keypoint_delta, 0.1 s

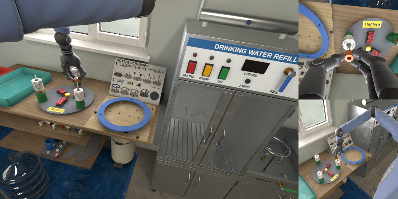R -398 515 903, 4 97 22, -98 0 18, 14, tips 0 -20 176, 15 18 178, -15 17 178. Base. Camera 760, 7 57 82, 99 -11 0

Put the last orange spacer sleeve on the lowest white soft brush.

R500505499486500503514500498t500509497i500492497m500493498 B500500500
